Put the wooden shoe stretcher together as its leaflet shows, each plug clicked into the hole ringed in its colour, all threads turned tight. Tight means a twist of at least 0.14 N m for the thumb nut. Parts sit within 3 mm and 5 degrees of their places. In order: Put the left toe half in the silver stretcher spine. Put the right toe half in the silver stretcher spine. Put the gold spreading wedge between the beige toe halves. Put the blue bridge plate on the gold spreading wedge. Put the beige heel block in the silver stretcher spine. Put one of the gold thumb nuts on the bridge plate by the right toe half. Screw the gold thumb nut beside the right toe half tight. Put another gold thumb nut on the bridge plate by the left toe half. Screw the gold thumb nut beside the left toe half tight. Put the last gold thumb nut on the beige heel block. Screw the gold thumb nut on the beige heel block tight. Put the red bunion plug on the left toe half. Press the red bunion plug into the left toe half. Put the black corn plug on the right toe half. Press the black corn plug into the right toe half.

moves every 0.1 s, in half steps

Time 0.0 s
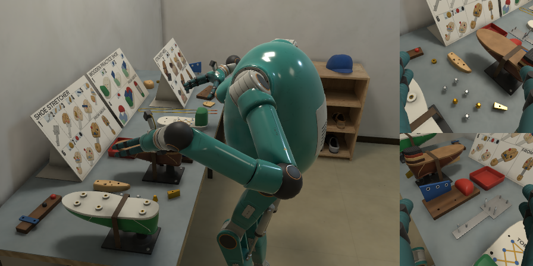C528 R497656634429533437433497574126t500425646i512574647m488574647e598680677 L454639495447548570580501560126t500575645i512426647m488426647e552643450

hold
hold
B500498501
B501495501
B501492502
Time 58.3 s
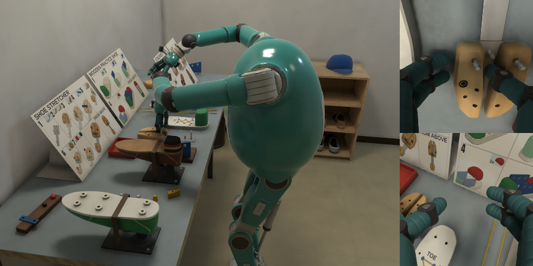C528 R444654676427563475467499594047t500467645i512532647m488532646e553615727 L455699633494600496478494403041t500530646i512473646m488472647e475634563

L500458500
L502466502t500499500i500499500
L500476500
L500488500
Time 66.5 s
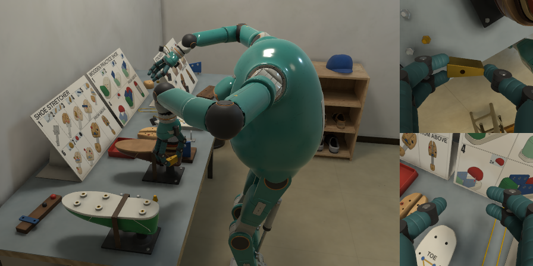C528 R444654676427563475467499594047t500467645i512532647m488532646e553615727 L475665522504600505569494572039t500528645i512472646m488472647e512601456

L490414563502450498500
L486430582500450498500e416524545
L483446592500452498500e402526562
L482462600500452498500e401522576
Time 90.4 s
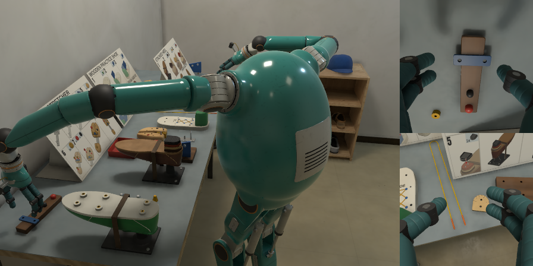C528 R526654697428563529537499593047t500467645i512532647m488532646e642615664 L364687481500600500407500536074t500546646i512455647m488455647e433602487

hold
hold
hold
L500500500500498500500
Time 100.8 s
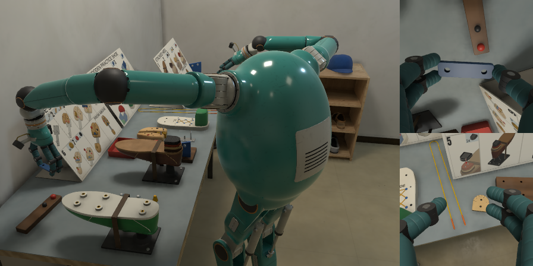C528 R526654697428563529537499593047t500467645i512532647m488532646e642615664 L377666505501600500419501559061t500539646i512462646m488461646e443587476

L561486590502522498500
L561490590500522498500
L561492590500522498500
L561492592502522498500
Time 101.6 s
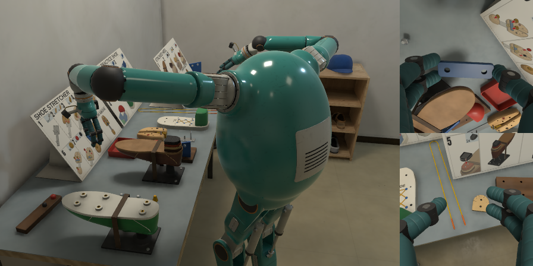C528 R526654697428563529537499593047t500467645i512532647m488532646e642615664 L406661546503600501445501583061t500539646i512462646m488461646e440587481

L561498592500522498500
L561498592502522500500
L561504590502522498500
L561502590502522498500
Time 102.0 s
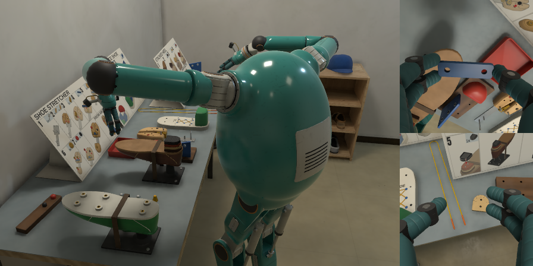C528 R526654697428563529537499593047t500467645i512532647m488532646e642615664 L419661566503600500459501591061t500539646i512462646m488461646e434587494

L561504590500522498500
L561506590500522500500e480500580
L561508590502522500500
L563506590502522500500
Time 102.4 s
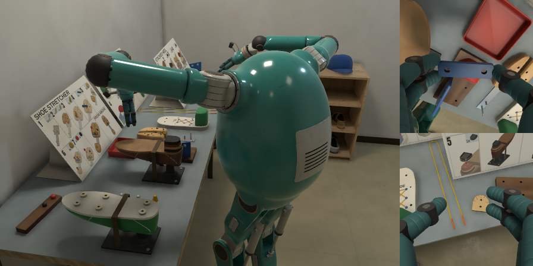C528 R526653697428563529537499593047t500467645i512532647m488532646e642615664 L433662585504600500475501597061t500539646i512462646m488461646e429588512

L561512590500520498500
L561514590500520498500
L561518590502522498500
L561524588502522500500e512516597
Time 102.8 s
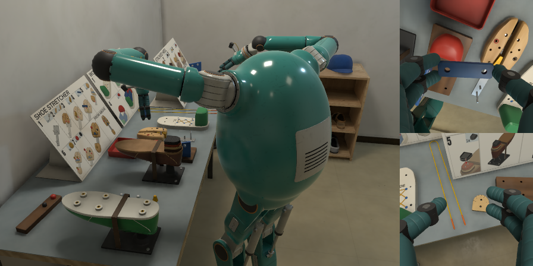C528 R526654697428563529537499593047t500467645i512532647m488532646e642615664 L446665604505600499490502600061t500539646i512462646m488461646e428592533

L558538583502522500500e518520597
L552550577502522500500
L540570558502522498500
L528586539500520498500
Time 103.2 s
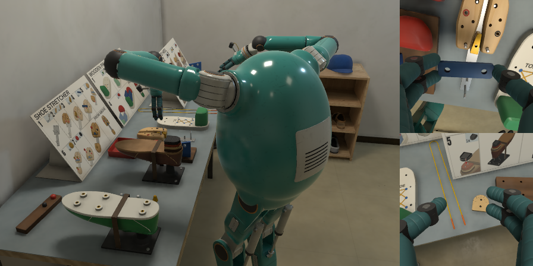C528 R526654697428563529537499593047t500467645i512532647m488532646e642615664 L457676620505600498507501600061t500539646i512462646m488461646e433598552

L512582519500516500500
L505566508502514500500
L500538500502508500500
hold
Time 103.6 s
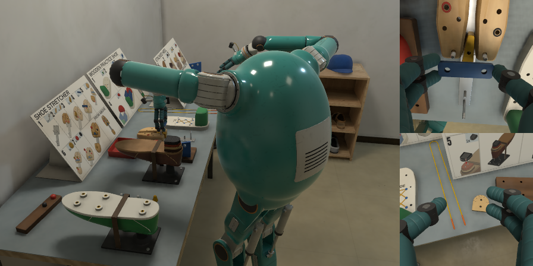C528 R526654697428563529537499593047t500467645i512532647m488532646e642615664 L459690623505600498517501599061t500539646i512462646m488461646e434607557

hold
hold
L494506505500502502500
L491512509502504504500
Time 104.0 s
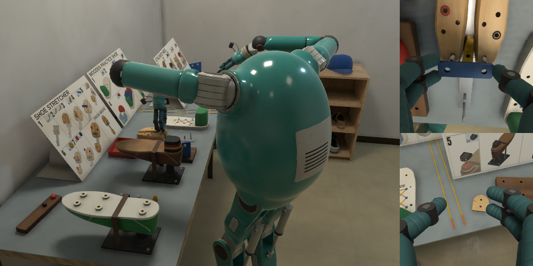C528 R526654697428563529537499593047t500467645i512532647m488532646e642615664 L458691624504600498518501598061t500539646i512462646m488461646e434607557

L493514509
L496510504
L498506500
L500506498
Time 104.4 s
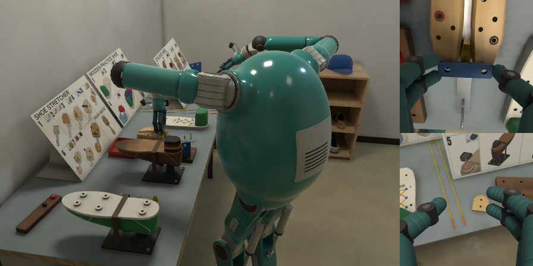C528 R526654697428563529537499593047t500467645i512532647m488532646e642615664 L458693624504600499519500598061t500539646i512462646m488461646e435608558

L500506498
L500506500
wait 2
L500500500
hold
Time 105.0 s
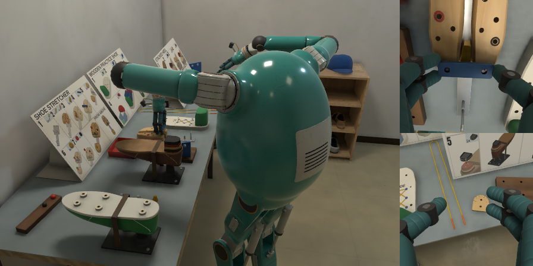C528 R526654697428563529537499593047t500467645i512532647m488532646e642615664 L458694624504600499519500598061t500539646i512462646m488461646e435609558

hold
L500504500
L502510500
L502510500
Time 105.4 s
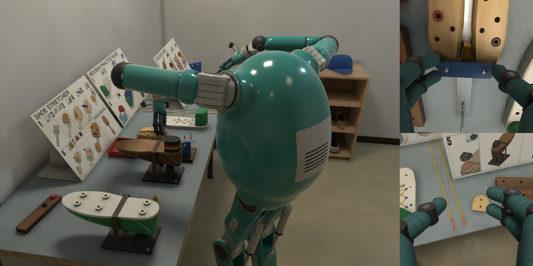C528 R526654697428563529537499593047t500467645i512532647m488532646e642615664 L458695624504600499519500598061t500539646i512462646m488461646e435610558

L500508500
hold
L500504498
hold
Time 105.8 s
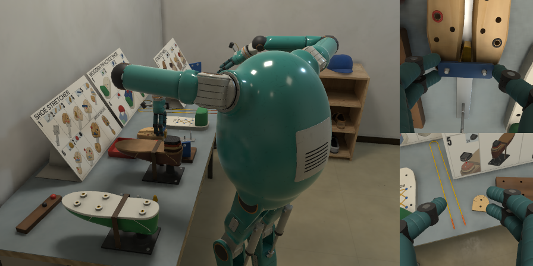C528 R526654697428563529537499593047t500467645i512532647m488532646e642615664 L458696624503600499519500598060t500539646i512462646m488461646e435610558

hold
L500504500
L500504502
hold
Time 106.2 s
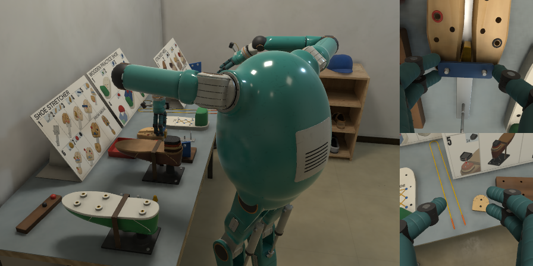C528 R526654697428563529537499593047t500467645i512532647m488532646e642615664 L458696624503600499519501598061t500539646i512462646m488462646e435610558

L498504500
hold
L500504500
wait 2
Lt500496499i500503500m500503500
L500502498t500499500i500500501m500501500
Lt500502500i500498500m500498500
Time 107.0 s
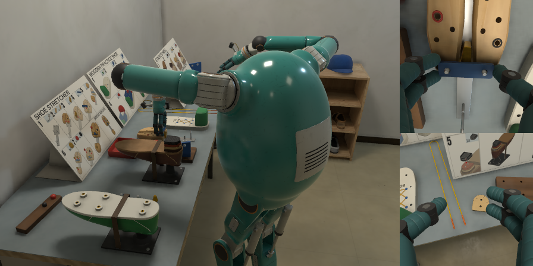C528 R526654697428563529537499593047t500467645i512532647m488532646e642615664 L458696624503600499519501598062t500540646i512462646m488461647e435610558

Lt500502500i500497500m500497500
hold
hold
hold
L500498500i500497500
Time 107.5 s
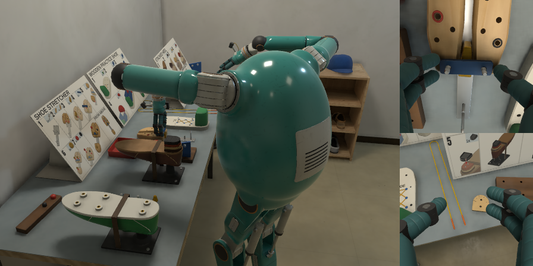C528 R526654697428563529537499593047t500467645i512532647m488532646e642615664 L458696624503600499519500598065t500542645i512461646m488459647e435610558

L500494502500500500500i500496501
hold
Li500500501
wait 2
Lt500495500i500505500m500505500
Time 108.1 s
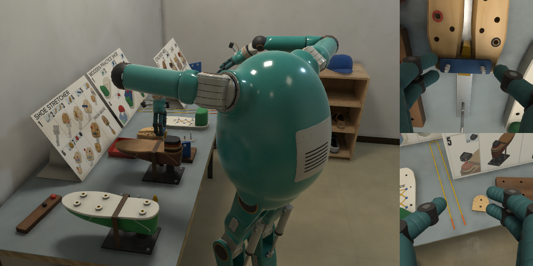C528 R526653697428563529537499593047t500467645i512532647m488532646e642615664 L458695624503600499519500598066t500542645i512458647m488459647e435610558

Li500505500
Lt500495500i500505500m500505500
Lt500496500i500505500m500505500
Lt500498500i500502500m500502500
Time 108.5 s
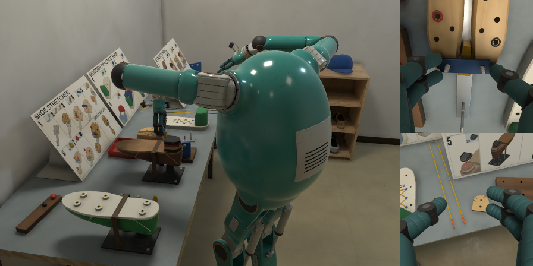C528 R526654697428563529537499593047t500467645i512532647m488532646e642615664 L458695624503600499519500598055t500536645i512464647m488464647e435610558

Lt500495499i500504499m500504499
Lt500499500i500501500m500501500
Lt500495500i500504500m500504500
Li500503500
Li500504500
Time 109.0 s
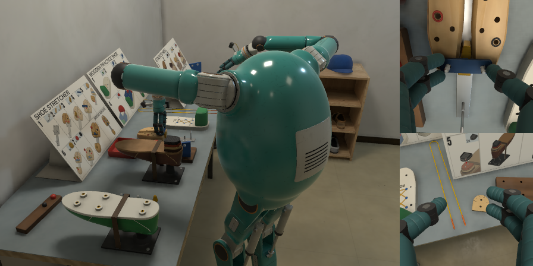C528 R526654697428563529537499593047t500467645i512532647m488532646e642615664 L458695624503600499519500598049t500532645i512466647m488466647e435610558

Lt500499500i500503500
Li500502500m500502500
Lt500501500i500501500m500501500
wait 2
L500494500t500501500
L498490500500502498500
L498492500t500499500
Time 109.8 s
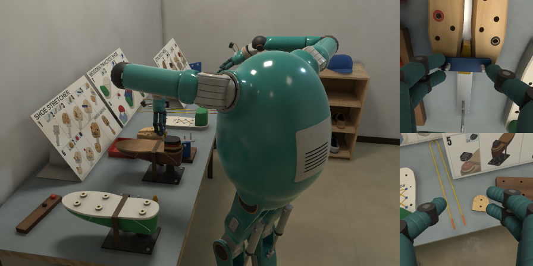C528 R526654697428563529537499593047t500467645i512532647m488532646e642615664 L458694624504600499520500598049t500533645i512467647m488467647e435609558

Lt500501500
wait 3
L500502500
hold
hold
L500500502
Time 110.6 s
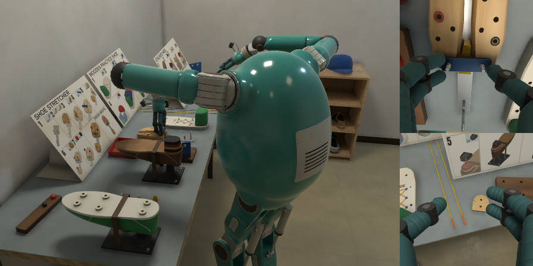C528 R526654697428563529537499593047t500467645i512532647m488532646e642615664 L458694624504600499520500598049t500534645i512467647m488467647e435609558

hold
L500500500
hold
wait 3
L500500500500502500500t500509500i500492500m500492500
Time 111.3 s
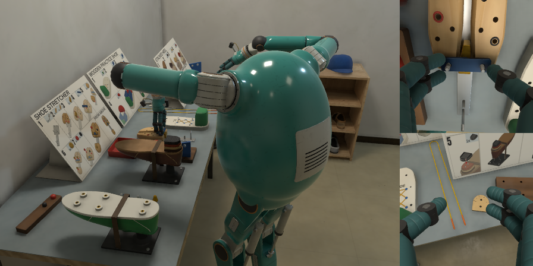C528 R526654697428563529537499593047t500467645i512532647m488532646e642615664 L458694624504600499520500598050t500534645i512467647m488467647e435609558

hold
Lt500507500
hold
hold
hold
